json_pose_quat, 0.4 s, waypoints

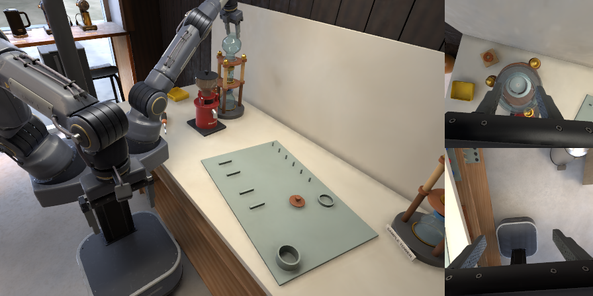R 510 -57 318, 0 0 -100, 0 -100 0, 110. L -166 777 445, -14 31 -94, 98 17 -9, 55. Base. Camera 923 -127 781, -62 50 -60, 60 80 4
{"right": {"position": [0.510, -0.057, 0.318], "rotation": [0.001, 1.000, 0.000, -0.001], "gripper": 0.110}, "left": {"position": [-0.166, 0.777, 0.445], "rotation": [0.156, -0.639, -0.750, -0.075], "gripper": 0.055}, "base": [0.000, 0.000, 0.000]}

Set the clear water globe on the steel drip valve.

{"left": {"position": [-0.173, 0.771, 0.439], "rotation": [0.151, -0.631, -0.752, -0.119], "gripper": 0.045}}
